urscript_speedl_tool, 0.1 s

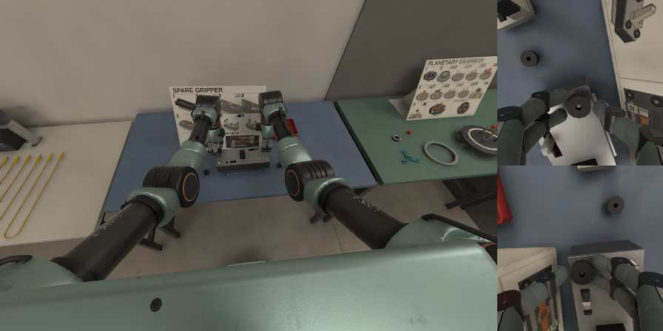R 75 634 521, 0 100 0, 4 0 -100, 26, tips 0 -22 145, 12 22 147, -12 21 147. L -134 635 498, 0 100 -1, 29 0 96, 27, tips 0 22 145, 12 -22 147, -12 -21 146. Base. Camera 1530, 0 84 54, 100 0 0

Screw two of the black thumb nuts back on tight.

speedl(in_tool([0.000, 0.000, 0.000, 0.00, 0.00, 0.10]), a=5) # right
rq_move(215) # right
set_thumb([0.000, 0.030, 0.000]) # right
set_index([0.000, -0.040, 0.000]) # right
set_middle([0.000, -0.030, 0.000]) # right
speedl(in_tool([0.008, -0.005, 0.002, 0.00, 0.00, 0.10]), a=5) # left
rq_move(214) # left
set_thumb([0.000, -0.030, 0.000]) # left
set_index([0.000, 0.030, 0.000]) # left
set_middle([0.000, 0.034, 0.000]) # left
set_base([0.000, 0.000, 0.00])
